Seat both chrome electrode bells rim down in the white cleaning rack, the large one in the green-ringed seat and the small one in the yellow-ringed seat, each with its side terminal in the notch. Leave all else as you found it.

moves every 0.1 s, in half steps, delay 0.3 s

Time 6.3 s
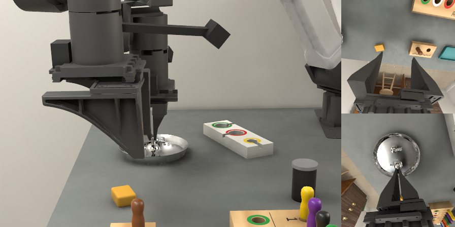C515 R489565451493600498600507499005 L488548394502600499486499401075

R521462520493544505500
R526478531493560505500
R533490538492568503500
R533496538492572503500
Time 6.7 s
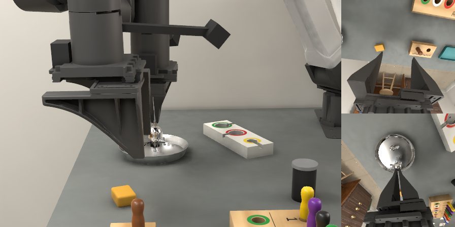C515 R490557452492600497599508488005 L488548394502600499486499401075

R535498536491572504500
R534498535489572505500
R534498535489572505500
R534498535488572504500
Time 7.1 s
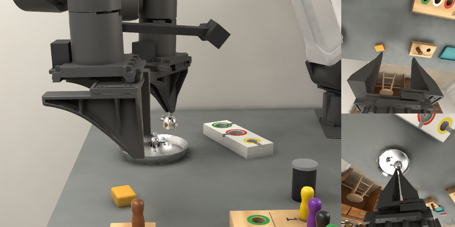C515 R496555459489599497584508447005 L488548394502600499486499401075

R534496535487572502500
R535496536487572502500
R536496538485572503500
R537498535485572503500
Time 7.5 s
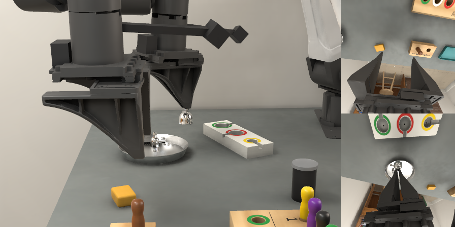C515 R503555465485599496551504414005 L488548394502600499486499401075

R536498534485572503500
R534500532485572503500
R534502535482570503500
R536506534482570503500
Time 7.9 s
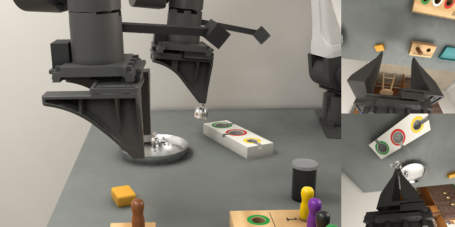C515 R510555472482598495507497400005 L488548394502600499486499401075

R534508532482568503500
R531518527484560501500
R523526523487548502500
R515528514491530501500
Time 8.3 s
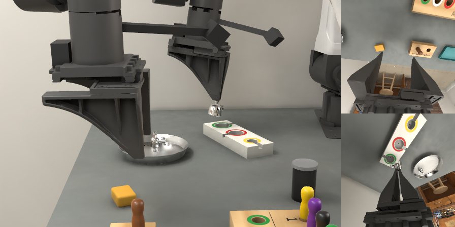C515 R516555478479598495467488406005 L488548394502600499486499401075

R506522505494516502500
R501512502
hold
hold
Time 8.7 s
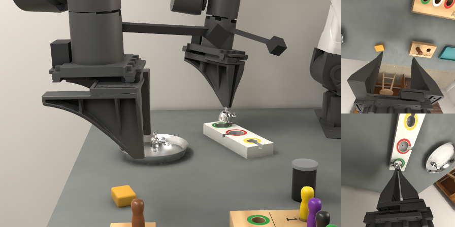C515 R521560483477597494439481423005 L488548394502600499486499401075

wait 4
R494496495500502507500
R488494494500504510500
R489498495
R493506497501502502500 L501502497
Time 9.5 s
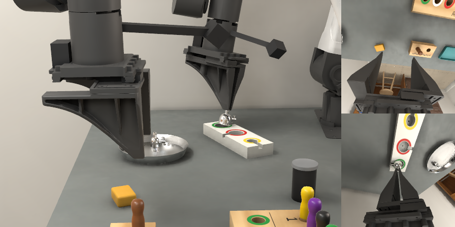C515 R521561482476597494438480424005 L488548394502600499486499401075

R499510498
R499510498
hold
hold
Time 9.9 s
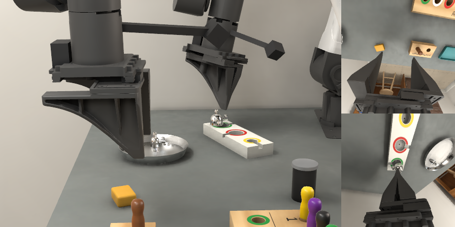C515 R520560482472596495437477425000 L488548394502600499486499401075

R497492502502500496518 L500500500500500500500
R493486505505502489500
R485488506508502477500
R481494508512504468500
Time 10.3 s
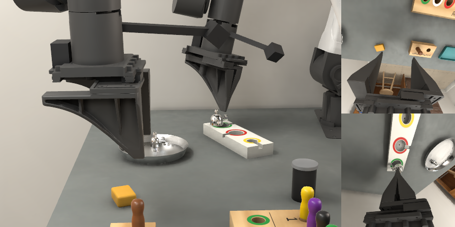C515 R519561482472596495437478425000 L488548394502600499486499401075

R483502507510504469500
R492502506507502478500
hold
R499500503502502496500
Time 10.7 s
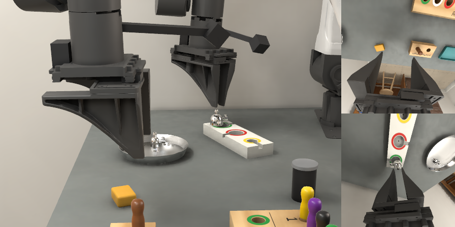C515 R517560483487599500434492426018 L488548394502600499486499401075

hold
R498502501
hold
hold
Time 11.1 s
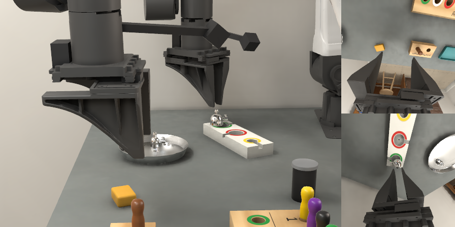C515 R516560484494600502433497426018 L488548394502600499486499401075

R501508504502500499500
R502516503
R504522502502498499500
R505520504
R502514503
hold
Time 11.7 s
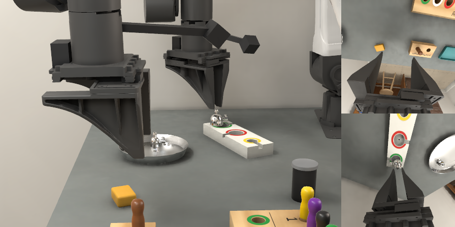C515 R516561483494600502433497426018 L488548394502600499486499401075

hold
hold
R501504502500500500482
hold
hold
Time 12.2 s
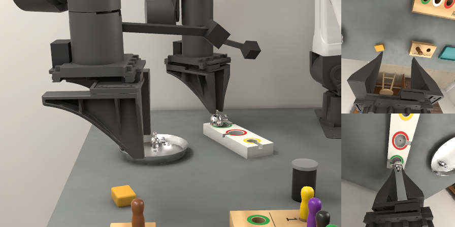C515 R517563483494600502433497425018 L488548394502600499486499401075

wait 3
R501486497501498504500
R502474496497494509500
R507476493493488522500
R512488489490484531500
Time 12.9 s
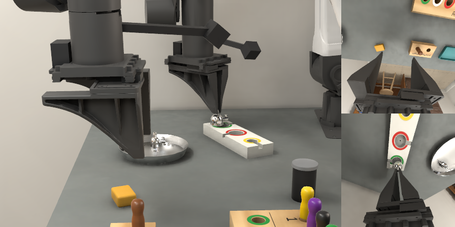C515 R517563484494600502433497425006 L488548394502600499486499401075

R516498491492484530500
R511502495493488525500
R504502495496492515500
hold
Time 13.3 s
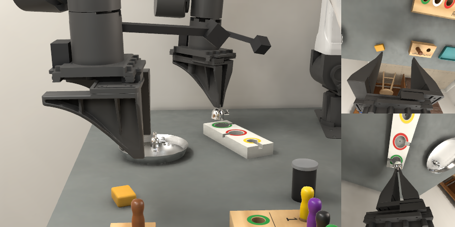C515 R518560482482598498439488422006 L488548394502600499486499401075

hold
hold
hold
R498506501497502499500
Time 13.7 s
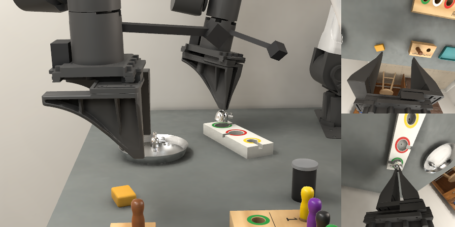C515 R519560482472596495445480419006 L488548394502600499486499401075

R498512501
R498514501499502498500
R498514501
R497512499
R500510500
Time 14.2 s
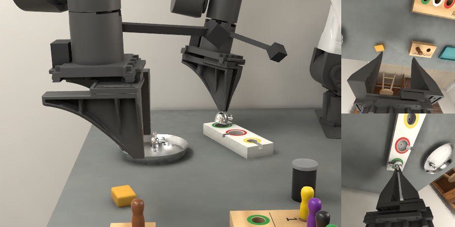C515 R519561482472596494444479420006 L488548394502600499486499401075

R500504500498502501500
R501502502
R507504503498500501500
R509504503500500500500
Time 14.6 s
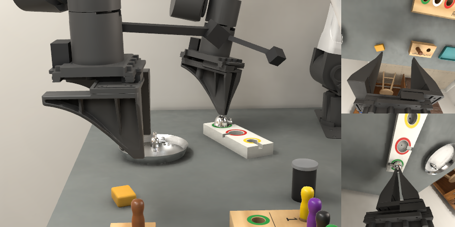C515 R519563482473596494444479420006 L488548394502600499486499401075

R512504504
R507500503500500500500
R503502501501500497500
R498506497503500493500
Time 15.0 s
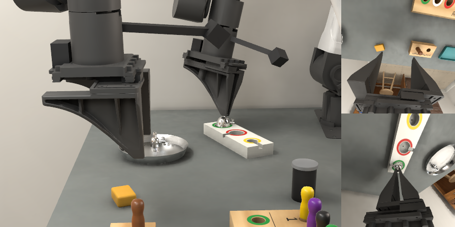C515 R520563482473596494444479420006 L488548394502600499486499401075

R495508496505500487500
R491510494508500480500
R489510495508500477500
R492512496507500478500
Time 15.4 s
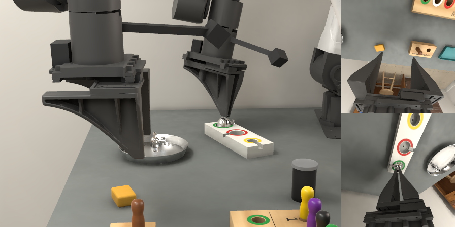C515 R520564482475597495443481420006 L488548394502600499486499401075

R495510496507500483500
R496508498505500487500
R496508498503500491500
hold
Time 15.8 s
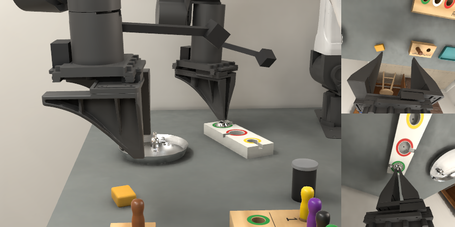C515 R519566482488599499442493419006 L488548394502600499486499401075

R497506499
hold
R499506498500500500512
hold
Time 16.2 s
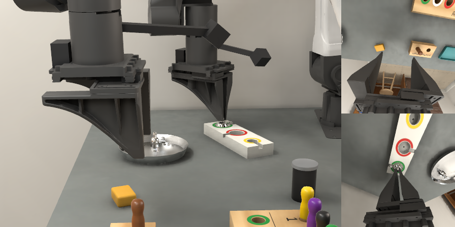C515 R519566482494600501441497419006 L488548394502600499486499401075

hold
hold
hold
hold
R498490497501500502500
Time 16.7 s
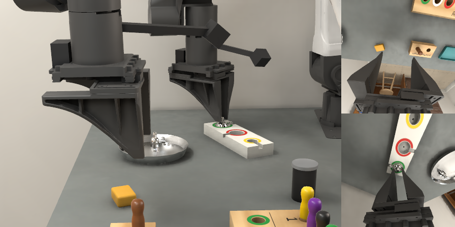C515 R519566481493600501442497419018 L488548394502600499486499401075

R495478496501498502500
R484482491501490502500
R470492485501480502500
R449500469502464499500
R431500458503452498500
R417498451504444499500
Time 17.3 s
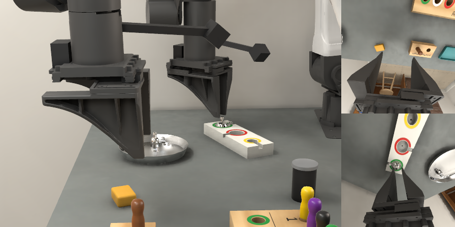C515 R517564481493600501445497417018 L488548394502600499486499401075

R416498446504440499500
R419500447504440499500
R427502451504444499500
R444504461503456498500
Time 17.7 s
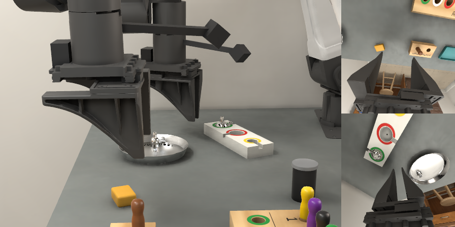C515 R504564473492600500472498404018 L488548394502600499486499401075

R463506475503470498500
R482506488503484498500
R494504495
hold
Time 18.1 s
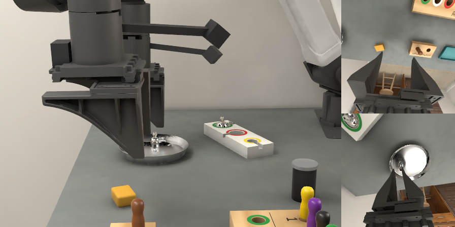C515 R491564465492600500504500400018 L488548394502600499486499401075

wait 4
R499510503
R497518507501500497500
R498522504
R498520504
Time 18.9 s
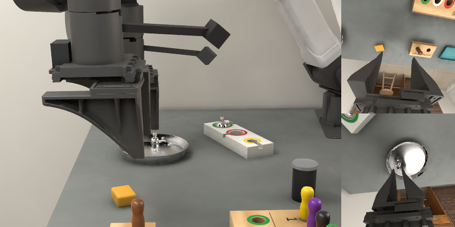C515 R489564464492600500508500400018 L488548394502600499486499401075

hold
R501510504
hold
hold
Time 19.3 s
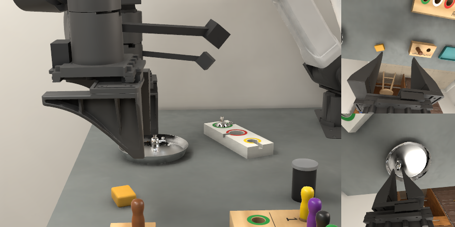C515 R489567464493600500508500400018 L488548394502600499486499401075

R499504503502502499482
hold
R496504505500502500500
hold
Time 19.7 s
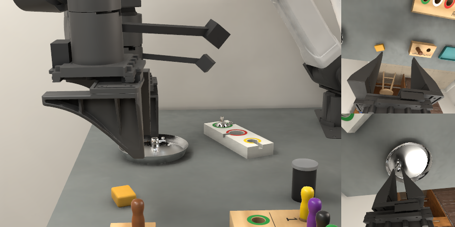C515 R489568464493600500508501400018 L488548394502600499486499401075

hold
hold
R498486501500500500500
R498470501498500501500
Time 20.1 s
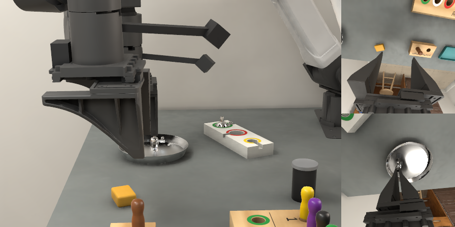C515 R489568464493600500508501400006 L488548394502600499486499401075

R502452499497504502500
R514444495495512503500
R536450492492528506500
R556466490489544508500
R581484487485558506500
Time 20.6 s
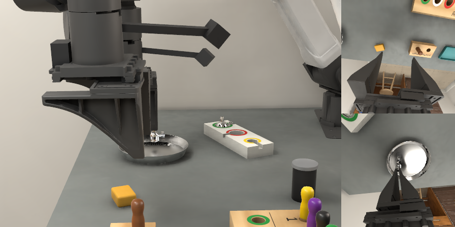C515 R489564464493600500507500400006 L488548394502600499486499401075

R593496484482566505500
R601502484479570505500
R601502488477568506500
R599500488476568504500
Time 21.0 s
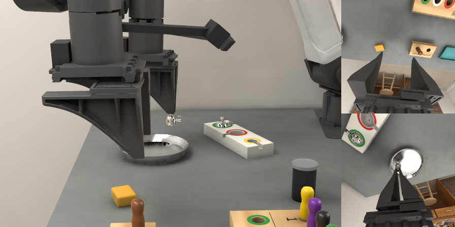C515 R496557463489599497488495401006 L488548394502600499486499401075

R595500485475566503500
R581502487480558502500
R565508492484544501500
R539514493488526501500
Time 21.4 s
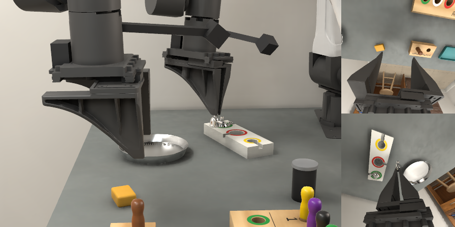C515 R517557460482598489442480421006 L488548394502600499486499401075

R518520495494512502500
R505514497
R502506496498502501500
hold
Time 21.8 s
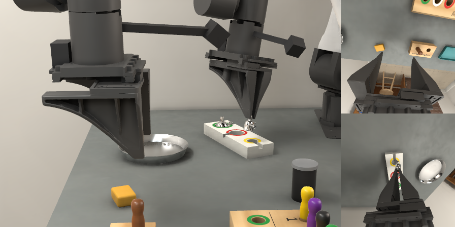C515 R530558458477596485421473445006 L488548394502600499486499401075

hold
hold
hold
hold
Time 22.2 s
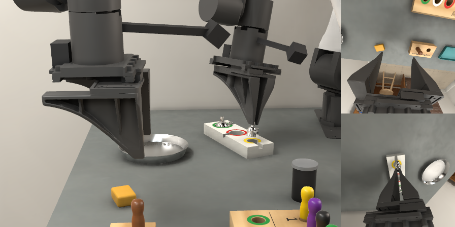C515 R530560457477596484420472447006 L488548394502600499486499401075

R500502500498500501500
R498506501496502501500
R500512500
R498516501499502498500
R499514498
R499510498
R498504501498500501500
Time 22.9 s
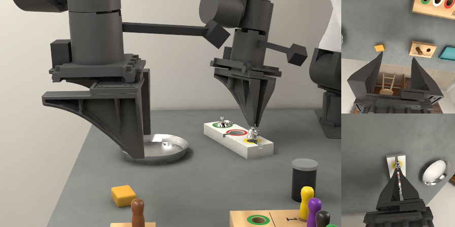C515 R530561458477596483420472448006 L488548394502600499486499401075

hold
R502502503
R506504505
R507504507
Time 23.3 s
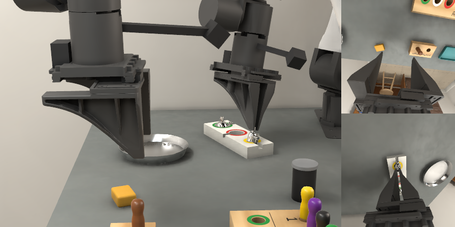C515 R530563457477596483419472448006 L488548394502600499486499401075

R505502507
R501502502502498499500
R499504498507498495500
R495508496512498489500
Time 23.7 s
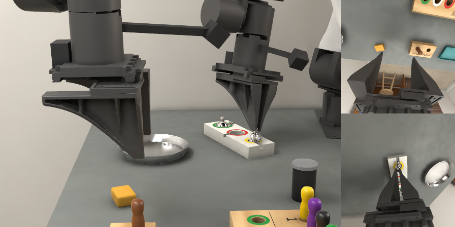C515 R531563458477596483419472448006 L488548394502600499486499401075

R493508497516500484500
R493510497517500483500
R493510497516502484500
R495510496514502488500
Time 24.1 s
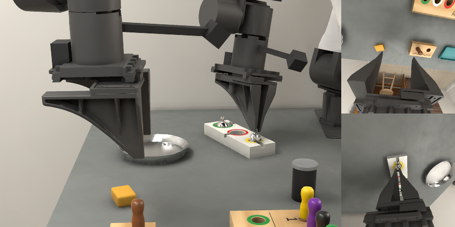C515 R531564458479597485419474447006 L488548394502600499486499401075

R495510496510502490500
R496506498507500495500
hold
hold
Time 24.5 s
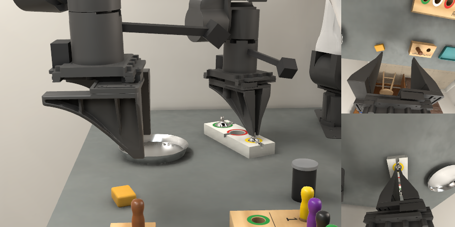C515 R531566457491600495417490445006 L488548394502600499486499401075

R496504498503502501512
hold
hold
hold
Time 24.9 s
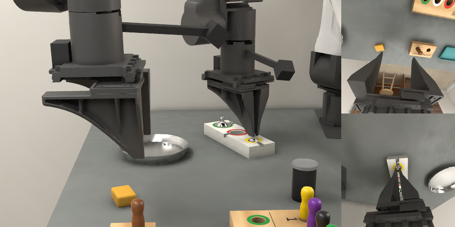C515 R530566457494600498417493445006 L488548394502600499486499401075

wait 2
R496486498499500503500
R496470498
R497448499
R500430500499500503527
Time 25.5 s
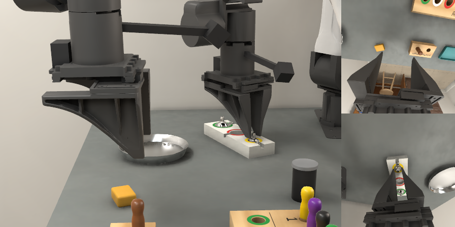C515 R530566457494600498417494445018 L488548394502600499486499401075

R503420501
R501420502501500502540
R503436501501500502530
R502454499
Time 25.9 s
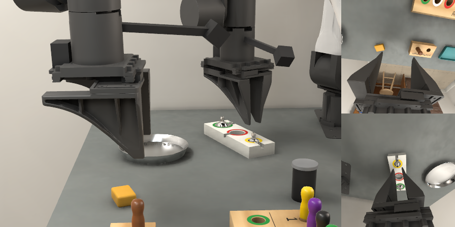C515 R530558457493600498417493445029 L488548394502600499486499401075

R503474501
hold
hold
hold
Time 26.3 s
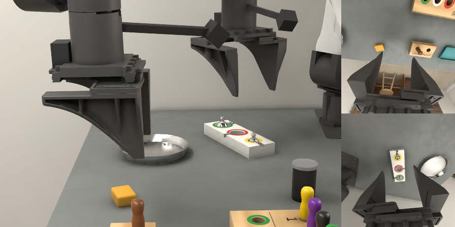C515 R530547457493600498417493445075 L488548394502600499486499401075

hold
hold
hold
hold
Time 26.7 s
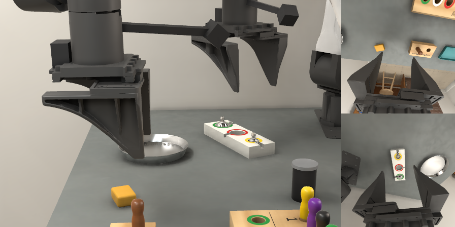C515 R531546457493600498417493445075 L488548394502600499486499401075

hold
hold
hold
hold
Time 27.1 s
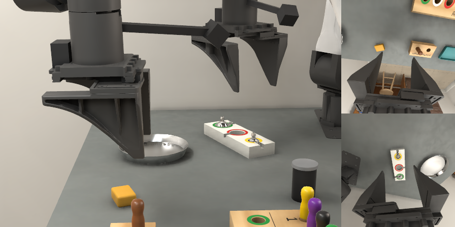C515 R531546457493600498417493445075 L488548394502600499486499401075

hold
hold
hold
hold
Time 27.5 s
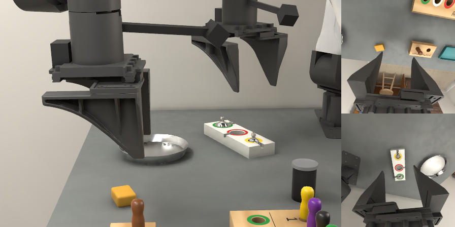C515 R531546457493600498417493445075 L488548394502600499486499401075

done
